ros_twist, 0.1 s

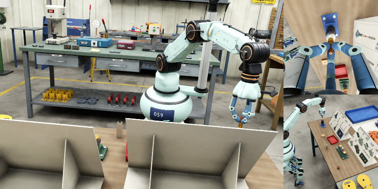R 517 367 188, 0 1 -100, 86 -51 -1, 5, tips 0 -10 147, 9 5 146, -9 6 146. Base. Camera 1483 193 561, -93 -21 -32, -24 97 6

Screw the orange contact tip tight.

twist: {linear: {x: -0.005, y: -0.001, z: 0.000}, angular: {x: 0.00, y: 0.00, z: 0.00}}
gripper: {position: 0.000}
thumb: {thumb_x: 0.000, thumb_y: 0.000, thumb_z: 0.000}
index: {index_x: 0.000, index_y: 0.000, index_z: 0.000}
middle: {middle_x: 0.000, middle_y: 0.000, middle_z: 0.000}
cmd_vel: {linear: {x: 0.000, y: 0.000}, angular: {z: 0.00}}
